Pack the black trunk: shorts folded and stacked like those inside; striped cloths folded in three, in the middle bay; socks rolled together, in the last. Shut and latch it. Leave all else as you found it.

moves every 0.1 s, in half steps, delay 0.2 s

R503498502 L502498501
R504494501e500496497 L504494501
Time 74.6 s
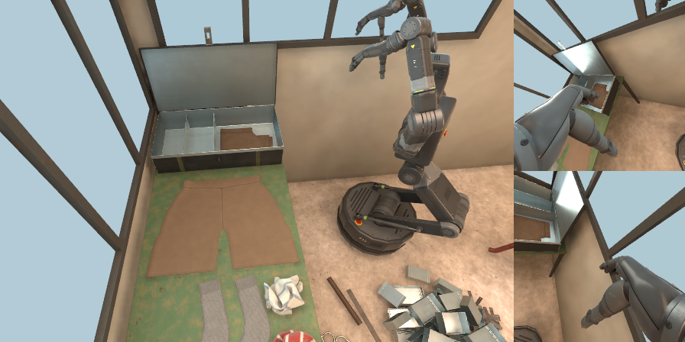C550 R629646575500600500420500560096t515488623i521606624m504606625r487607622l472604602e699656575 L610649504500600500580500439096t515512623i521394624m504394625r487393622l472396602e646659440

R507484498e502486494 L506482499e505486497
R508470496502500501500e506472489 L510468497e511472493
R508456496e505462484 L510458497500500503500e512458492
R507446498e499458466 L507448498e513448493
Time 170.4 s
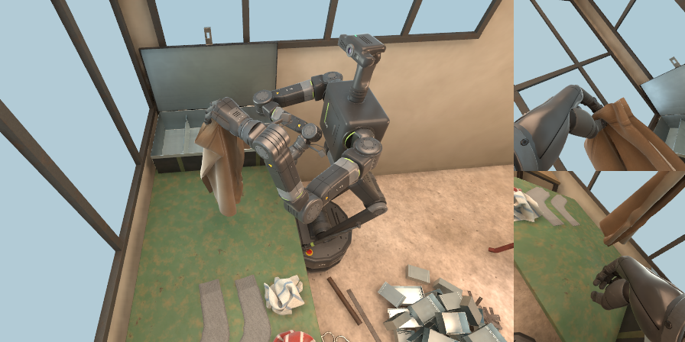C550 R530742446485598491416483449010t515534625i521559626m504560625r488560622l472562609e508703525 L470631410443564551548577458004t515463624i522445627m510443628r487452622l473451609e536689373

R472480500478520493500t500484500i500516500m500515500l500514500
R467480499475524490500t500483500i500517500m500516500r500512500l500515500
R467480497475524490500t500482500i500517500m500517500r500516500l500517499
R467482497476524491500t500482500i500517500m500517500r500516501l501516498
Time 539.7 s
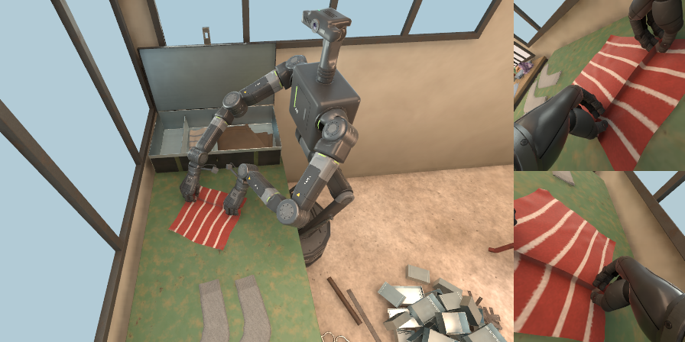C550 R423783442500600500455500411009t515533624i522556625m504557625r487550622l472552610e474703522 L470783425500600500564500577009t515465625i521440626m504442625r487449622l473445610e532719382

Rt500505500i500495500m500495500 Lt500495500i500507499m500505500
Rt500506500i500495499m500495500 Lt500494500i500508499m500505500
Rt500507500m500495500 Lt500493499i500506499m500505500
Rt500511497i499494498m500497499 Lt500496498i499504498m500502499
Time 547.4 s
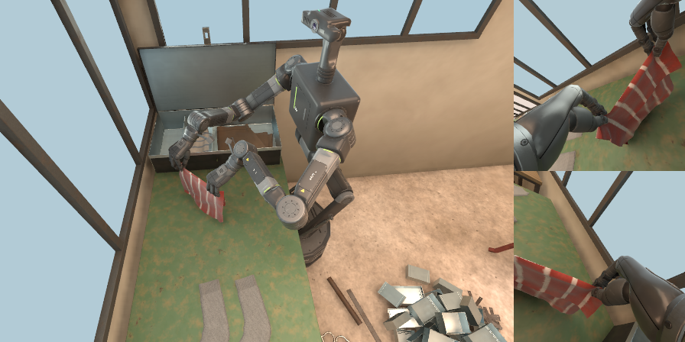C550 R416731448485598485431479431000t516539625i522550626m507550626r487547622l473549610e480717532 L455731418482598490585521548000t518459625i523445627m508449625r487453622l473451610e528694368

R489422530498514503500e471458520 L476422511498512503500
R489420533498514503500e474456520 L473420514499512504500
R490422535498514503500e480464515 L473422517499512504500
R491426537498512503500e485470509 L474426520499512504500
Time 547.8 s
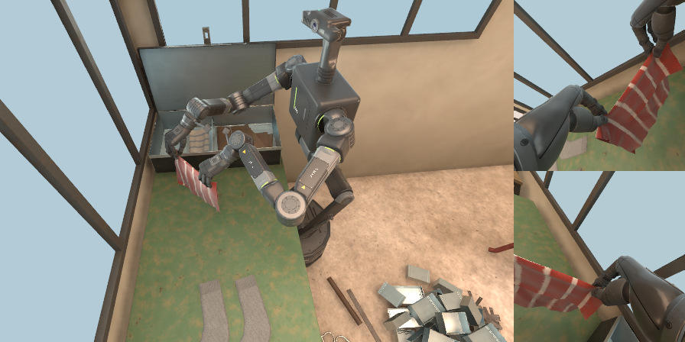C550 R413715452481597485425476439000t516539625i522550626m507550626r487547622l473549610e475709536 L449715418478597490589524539000t518459625i523445627m508449625r487453622l473451610e525687368

R490436538498512503500e487474510 L474436523496512505500
R490444538498514503500 L473444524496510505500
R490454541498514503500 L473454527499510504500
R489462543498512503500 L472462532499510504500
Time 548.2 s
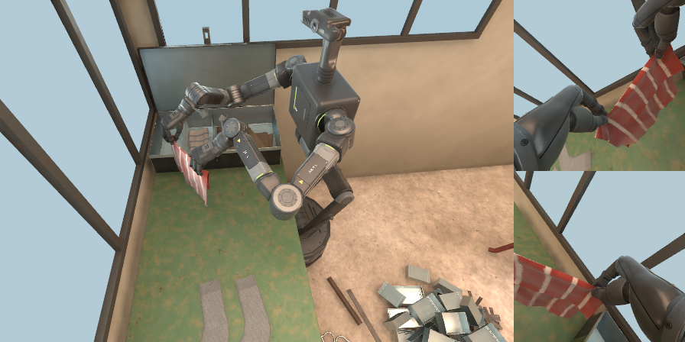C550 R410701459477596485420473446000t516539625i522550626m507550626r487547622l473549610e471703539 L443701422474596491591527531000t518459625i523445627m508449625r487453622l473451610e520680370

R487468548499510502500 L473468534500508503500
R486472553499508502500 L472472544499508502500
R484476562499506502500 L472476552499506502500
R484478569499508502500 L471478562499506502500e460486544
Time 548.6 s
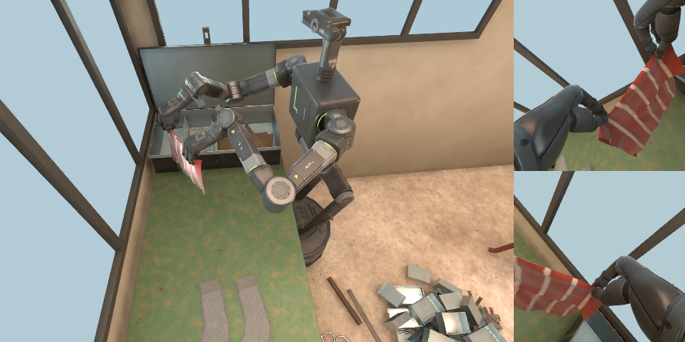C550 R408693468474596486416471454000t516539625i522550626m507550626r487547622l473549610e470700543 L437693428472596492592529525000t519459625i523445627m508449625r487453622l473451610e515677374

R481482575500508500500 L472480567500506503500e461480546
R482484578500508500500 L473484573500508503500e459486554
R481486579502506501500 L474486571e462488554
R483490566500506503500 L480490561499504502500e470494548
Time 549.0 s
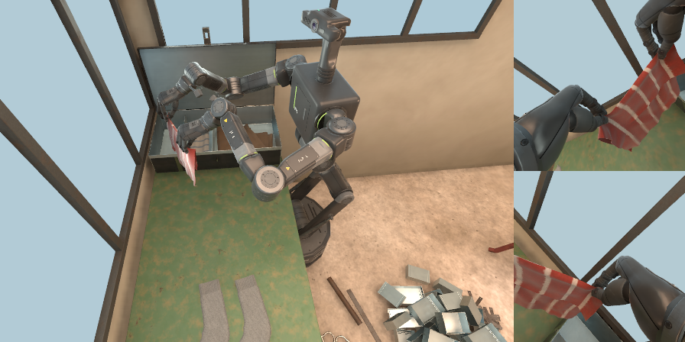C550 R404689481473595487414470459000t516539625i522550626m507550626r487547622l473549610e470699550 L431689440471595493593530521000t519459625i523445627m508449625r487453622l473451610e507673383

R489494550 L485494547499504502500e479494537
R496494525500502500500 L494496523e489498520
hold
R502496497500502500500 L504498495
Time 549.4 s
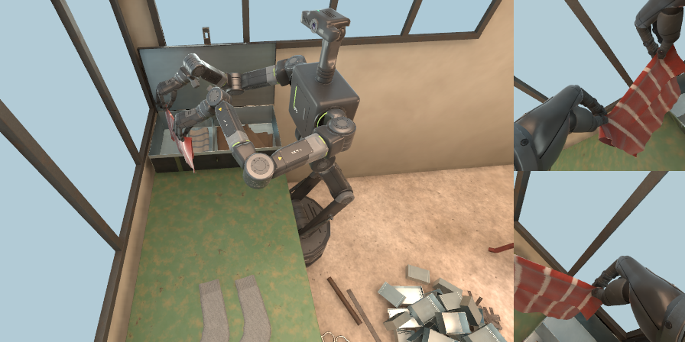C550 R400687495471595488413469462000t516539625i522550626m507550626r487547622l473549610e471698558 L426687453470595494594531517000t519459625i523445627m508449625r487453622l473451610e500671393

hold
hold
hold
hold
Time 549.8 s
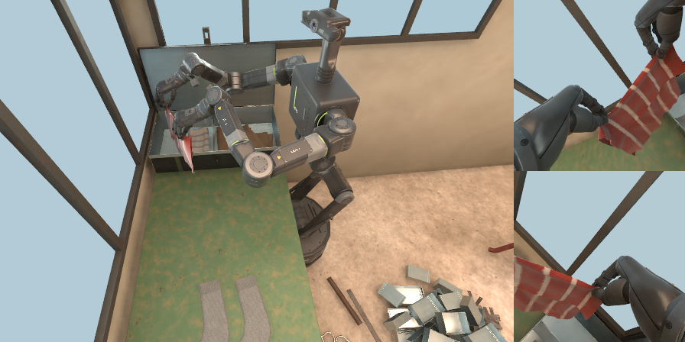C550 R400687496472595488412469463000t516539625i522550626m507550626r487547622l473549610e472698559 L425687453470595494594531517000t519459625i523445627m508449625r487453622l473451610e500671394

R503498500 L504498498
hold
hold
hold
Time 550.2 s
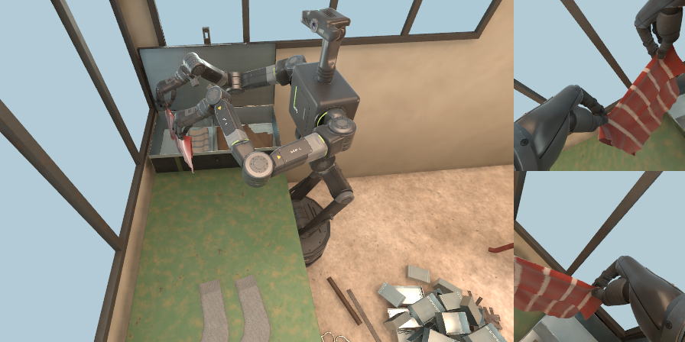C550 R400687496472595488412469463000t516539625i522550626m507550626r487547622l473549610e472698559 L425687454469595494594531517000t519459625i523445627m508449625r487453622l473451610e500671394

hold
hold
hold
hold
Lt502459477
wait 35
Re501510486
Re503526464
Re505534448
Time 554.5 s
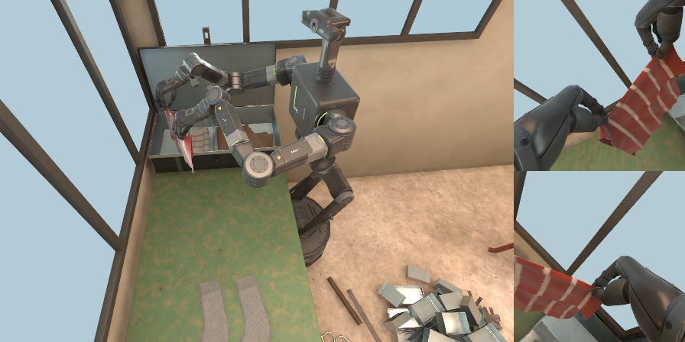C550 R400687496472595488412469463000t516539625i522550626m507550626r487547622l473549610e472698559 L425687453470595494594531517000t519459625i523445627m508449625r487453622l473451610e500671393

Re506534444
Re506528444
hold
hold
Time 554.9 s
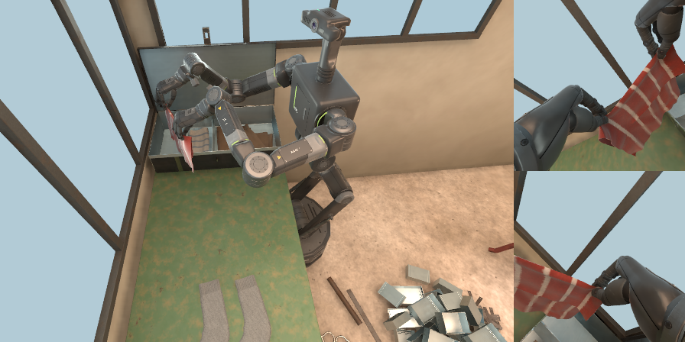C550 R400687496472595488412469463000t516539625i522550626m507550626r487547622l473549610e473704550 L425687453470595494594531517000t519459625i523445627m508449625r487453622l473451610e500671393

Re501502493
hold
hold
hold
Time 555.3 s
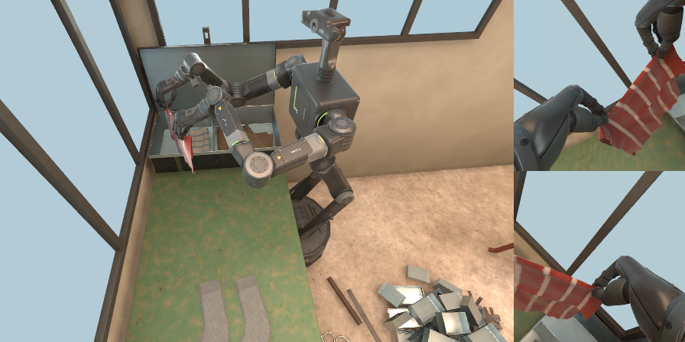C550 R400687496472595488412469463000t516539625i522550626m507550626r487547622l473549610e473706546 L425687453469595494594531517000t519459625i523445627m508449625r487453622l473451610e500671393

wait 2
B500502495
B499506483
B498511466
B497516451
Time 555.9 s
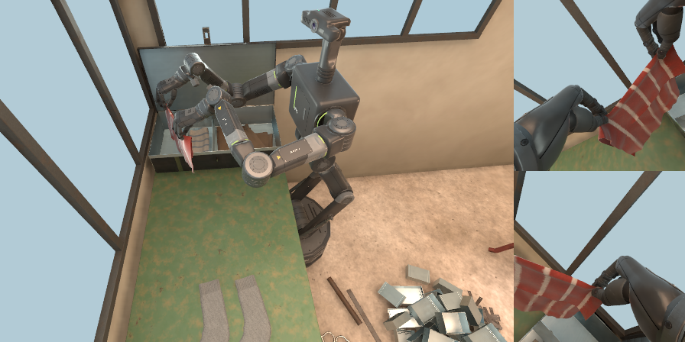C550 R400687497472595488412469464000t516539625i522550626m507550626r487547622l473549610e474707545 L425687454469595494594531516000t519459625i523445627m508449625r487453622l473451610e500671393

B497519440
B496523430
B496524426
B496525424
